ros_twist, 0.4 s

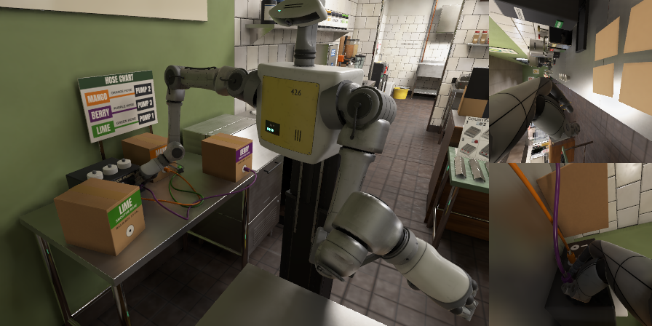R 363 -642 55, 31 -54 -78, 94 29 18, 5, tips 16 35 134, 17 65 135, 7 48 68, -11 47 60. L 294 536 275, -69 14 -71, -19 -98 -1, 14, tips 15 -30 134, 17 -72 135, 7 -47 80, -11 -43 71. Base. Camera 826 560 709, -63 -67 -41, -73 68 2

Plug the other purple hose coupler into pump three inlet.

right_twist: {linear: {x: -0.003, y: 0.011, z: -0.001}, angular: {x: 0.00, y: 0.00, z: 0.00}}
right_gripper: {position: 0.000}
right_thumb: {thumb_x: 0.000, thumb_y: 0.000, thumb_z: 0.000}
right_index: {index_x: 0.000, index_y: 0.000, index_z: 0.000}
right_middle: {middle_x: 0.000, middle_y: 0.000, middle_z: 0.000}
right_ring: {ring_x: 0.000, ring_y: 0.000, ring_z: 0.000}
left_twist: {linear: {x: 0.000, y: 0.000, z: 0.000}, angular: {x: 0.00, y: 0.00, z: 0.00}}
left_gripper: {position: 0.013}
left_thumb: {thumb_x: 0.000, thumb_y: 0.000, thumb_z: 0.000}
left_index: {index_x: 0.000, index_y: 0.000, index_z: 0.000}
left_middle: {middle_x: 0.000, middle_y: 0.000, middle_z: 0.000}
left_ring: {ring_x: 0.000, ring_y: 0.000, ring_z: 0.000}
cmd_vel: {linear: {x: 0.000, y: 0.000}, angular: {z: 0.000}}
